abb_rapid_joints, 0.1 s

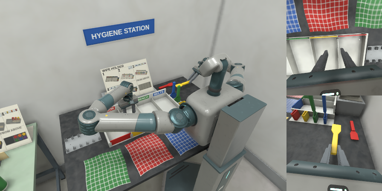R joints 75 65 -84 66 -44 79 -91, 628 -448 69, 7 74 -67, 99 -11 -2, 23. L joints 115 69 -108 134 -81 87 -117, 426 340 152, 0 0 -100, 0 100 0, 52. Torso joints 665. Base. Camera -369 683 982, 69 -40 -60, -53 -85 -4
T_ROB_R: MoveAbsJ [74.7,64.8,-83.7,66.2,-43.9,78.8,-91.2], vmax, fine, tool0;
T_ROB_R: g_MoveTo 22.7;
T_ROB_L: MoveAbsJ [114.8,68.8,-108.4,133.7,-80.6,87.3,-116.9], vmax, fine, tool0;
T_ROB_L: g_MoveTo 51.9;
Set_torso [664.7];
Set_base [0.0,0.0,0.0];

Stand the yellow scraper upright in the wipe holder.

T_ROB_R: MoveAbsJ [79.7,70.2,-85.7,79.5,-49.7,75.9,-73.7], vmax, fine, tool0;
T_ROB_R: g_MoveTo 0.9;
Set_base [-0.2,0.2,0.0];
